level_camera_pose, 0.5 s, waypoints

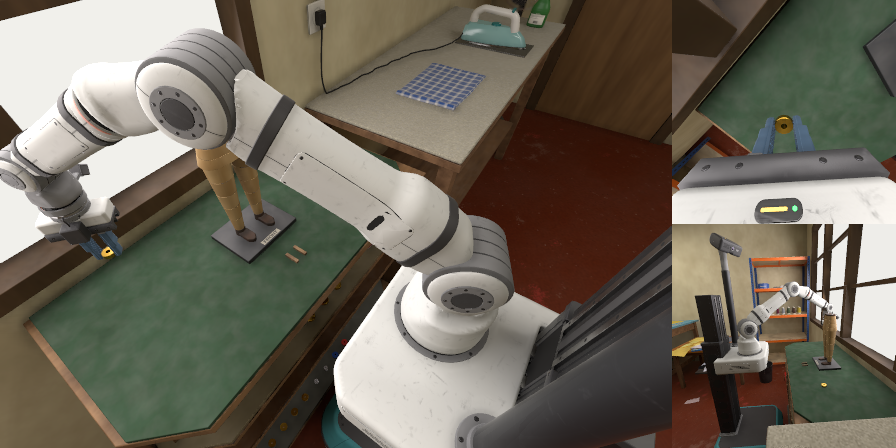R -484 530 405, -1 100 0, 96 1 28, 25. Base. Camera 1443, -2 75 66, 100 2 0
R379632351499600500596501528025 B500500500

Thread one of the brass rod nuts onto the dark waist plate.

R397608364499600500593501537018
